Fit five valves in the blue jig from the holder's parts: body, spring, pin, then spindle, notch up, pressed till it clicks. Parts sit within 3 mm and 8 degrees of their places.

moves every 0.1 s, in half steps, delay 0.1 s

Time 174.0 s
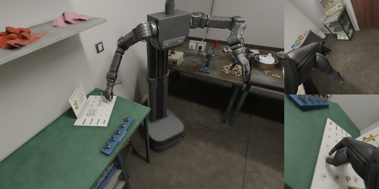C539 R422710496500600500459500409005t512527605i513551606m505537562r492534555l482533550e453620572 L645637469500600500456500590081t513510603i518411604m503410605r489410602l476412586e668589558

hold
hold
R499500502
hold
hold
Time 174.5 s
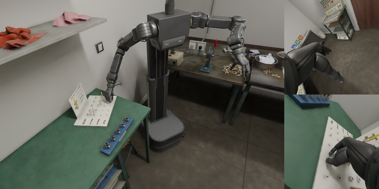C539 R422711496500600500459500409005t512527605i513551606m505537562r492534555l482533550e453621571 L645637469500600500456500590081t513510603i518411604m503410605r489410602l476412586e668589558

hold
R499500502
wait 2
Rt500506500i500494500
hold
Rt500506500i501493500
Rt500506500i501494499
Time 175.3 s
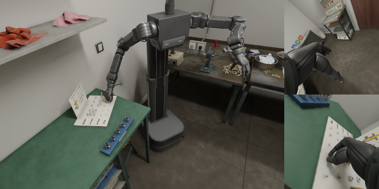C539 R422711496500600500459500409000t512532605i513546606m505537562r492534555l482533550e453621571 L645637469500600500456500590081t513510603i518411604m503410605r489410602l476412586e668589558

Rt500502499i500497499
Ri500497499
Rm500500499r500500499l500500499
hold
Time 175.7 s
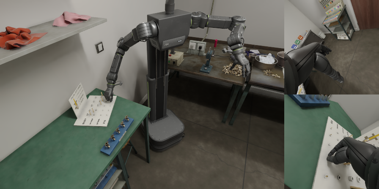C539 R422711496500600500459500409000t512532604i514546606m505537562r492534555l482533550e453621571 L645637469500600500456500590081t513510603i518411604m503410605r489410602l476412586e668589558

hold
R499498502
R499496502
R499494502t501502500
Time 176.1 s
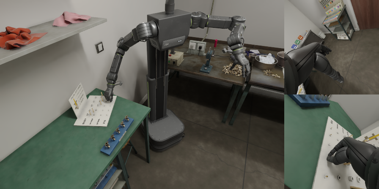C539 R421710496500600500459500409000t512532604i514545606m505537561r492534554l482533549e453621571 L645637469500600500456500590081t513510603i518411604m503410605r489410602l476412586e668589558

hold
hold
hold
hold
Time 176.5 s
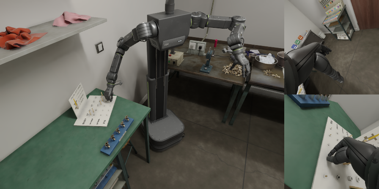C539 R421710496500600500459500409000t513532605i514545606m505537561r492534554l482533549e453620572 L645637469500600500456500590081t513510603i518411604m503410605r489410602l476412586e668589558

R500496500
R500488500
R500476500
R501462494
R512450470
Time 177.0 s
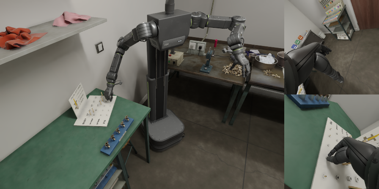C539 R421708496500600500459500409000t513532605i514545606m505537561r492534554l482533549e453619573 L645637469500600500456500590081t513510603i518411604m503410605r489410602l476412586e668589558

R527442442
R541446413
R547456393
R552466382
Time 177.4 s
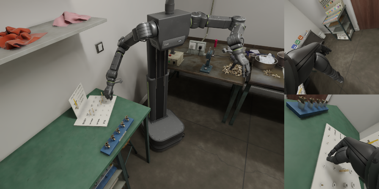C539 R426699487500600500459500409000t513532605i514545606m505537561r492534554l482533549e455624571 L645637469500600500456500590081t513510603i518411604m503410605r489410602l476412586e668589558

R555476377
R557480373
R557482373
R557484373
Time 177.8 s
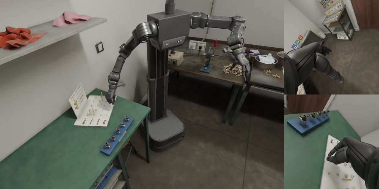C539 R435695465500600500459500409000t513532605i514545606m505537561r492534554l482533549e456635559 L645637468500600500456500590081t513510603i518411604m503410605r489410602l476412586e668589558

R558484374
R557486373
R558486374
R556486378
